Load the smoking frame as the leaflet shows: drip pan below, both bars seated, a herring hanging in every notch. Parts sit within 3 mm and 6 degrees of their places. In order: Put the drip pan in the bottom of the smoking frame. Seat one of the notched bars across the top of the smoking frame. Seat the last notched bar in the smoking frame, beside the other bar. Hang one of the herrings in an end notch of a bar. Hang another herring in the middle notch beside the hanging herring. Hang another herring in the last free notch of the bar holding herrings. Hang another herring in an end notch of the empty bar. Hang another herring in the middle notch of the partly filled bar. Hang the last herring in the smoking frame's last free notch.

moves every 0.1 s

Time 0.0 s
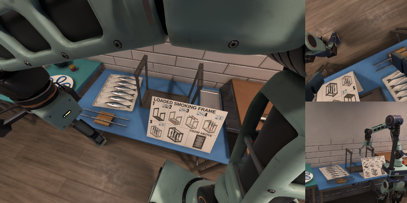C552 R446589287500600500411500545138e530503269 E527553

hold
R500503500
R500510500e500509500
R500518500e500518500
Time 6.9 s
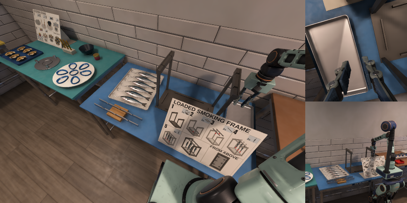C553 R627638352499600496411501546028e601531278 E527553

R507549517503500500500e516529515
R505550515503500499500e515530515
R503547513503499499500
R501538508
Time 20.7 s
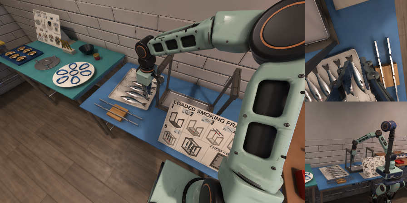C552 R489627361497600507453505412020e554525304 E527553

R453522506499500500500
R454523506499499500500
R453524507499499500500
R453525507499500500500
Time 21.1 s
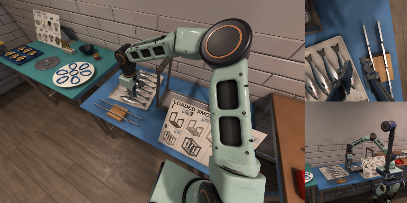C553 R469637364498600504454503411020e538536315 E527553

R454525506499500499500
R455526506499500499500
R457528507499500500500
R462531507499500500500e464540508
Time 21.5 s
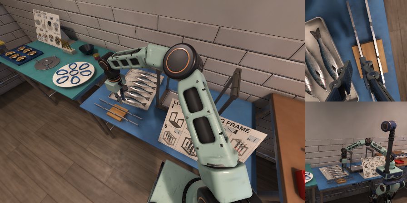C552 R449649367500600501454501411020e519552320 E527553

R469533505499500500500
R482529503
R494523501
R500512501
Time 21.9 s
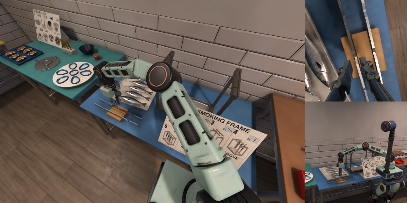C552 R440662368501600500454500411020e509565322 E527553

hold
hold
hold
hold
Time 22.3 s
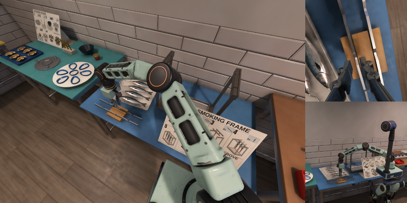C552 R440662368500600500454500411020e509565322 E527553

R500510500
R500519500
R500522500
R500517501
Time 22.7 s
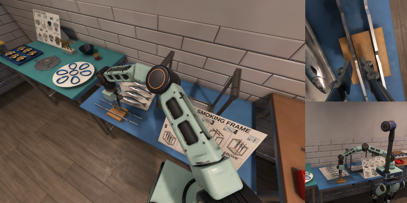C553 R440669368500600500454500411020e508568322 E527553

R501511500
hold
hold
hold
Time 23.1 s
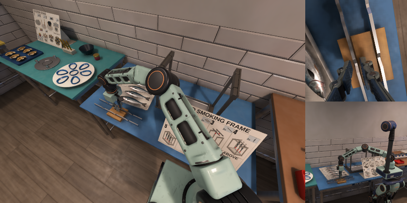C552 R440672368500600500454500411020e508570323 E527553

R500500500500500500480
hold
hold
hold
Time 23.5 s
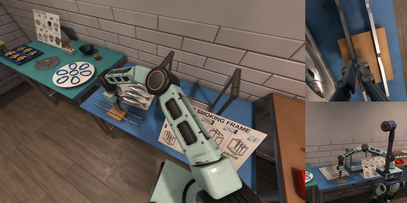C552 R440672368500600500454500411006e508569323 E527553

hold
hold
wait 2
R500488500
R501475500
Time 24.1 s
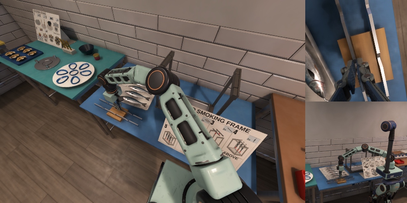C553 R440670367500600500454500411006e509568322 E527553

R505464500
R512460497500501500500e517474498
R521456495
R528454494500501500500
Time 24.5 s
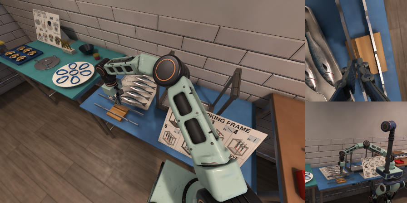C553 R445653367500600501453501412006e516556321 E527553

R532453494499502500500
R534455493
R534456493499501499500
R535456493500501499500e531470486
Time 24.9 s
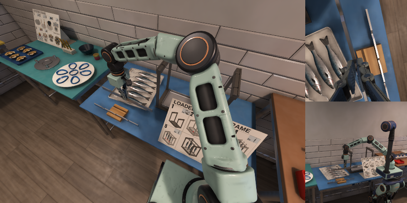C553 R460634364500600500451500413006e530540316 E527553

R535457494500501500500e531472484
R537458495499501500500e529473481
R537458496499501500500e526475480
R538459498e525477479
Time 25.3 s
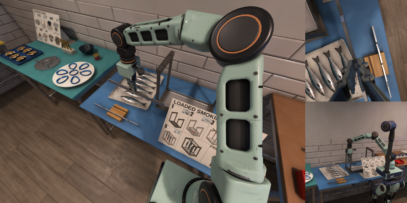C553 R476616362500600500450500413006e543528308 E527553

R539461500e524481480
R541462502
R541463504
R542464505500499499500
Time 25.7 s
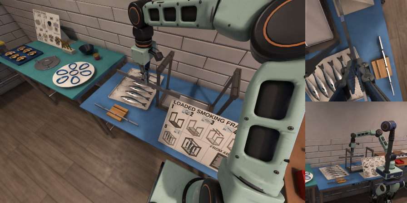C553 R493599362500600500450500413006e553520298 E527553

R543466507
R544468508500499500500
R546471511500499500500
R547475513e517501495
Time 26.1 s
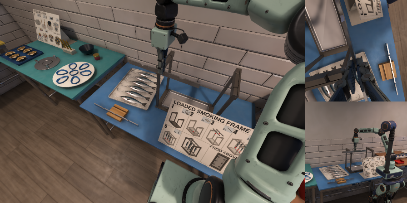C553 R513586366500600500452500412006e561516292 E527553

R548482516500499499500
R551488520
R550494522
R549497522500500500500
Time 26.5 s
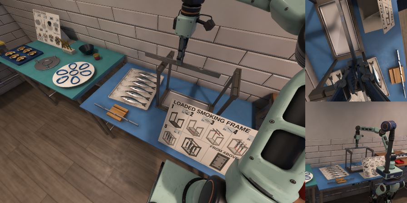C553 R535580374500600500453500412006e567519293 E527553

R549500523
R548502524
R547504524
R543506522500499499500
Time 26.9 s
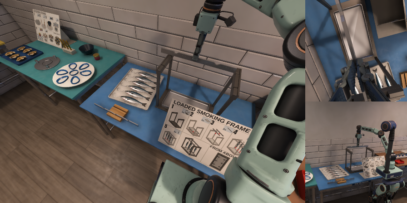C553 R556581384499600499453499412006e572527300 E527553

R535506518
R524505513
R511501506
R502499501
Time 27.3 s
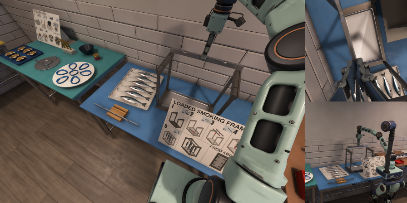C553 R567584390500600499454499411006e573533305 E527553

hold
hold
hold
R500498500
R500502500
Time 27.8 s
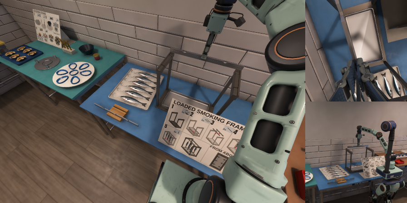C553 R567583390500600499454499411006e573533305 E527553

R500510500500500501500e508503498
R500514500
R500513500
R499510499
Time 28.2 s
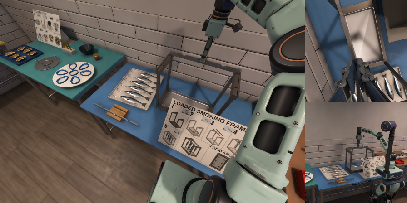C553 R567589390499600499454499411006e576534305 E527553

R500509499
R501506500
R500502500
hold
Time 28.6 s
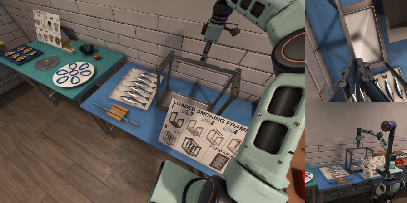C553 R567592390499600499454499411006e577534304 E527553

hold
hold
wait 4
R500499499500500500514
hold
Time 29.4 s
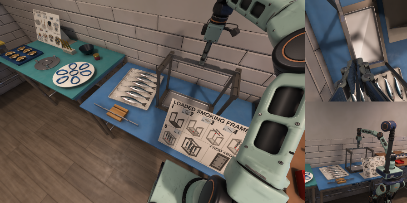C553 R567592390499600499454499411008e577534304 E527553

hold
hold
hold
hold
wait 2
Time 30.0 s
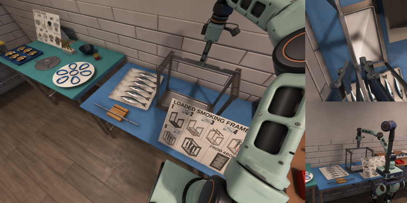C552 R567592390499600499454499411020e577534304 E527553

R500501501
hold
hold
hold
R500488500
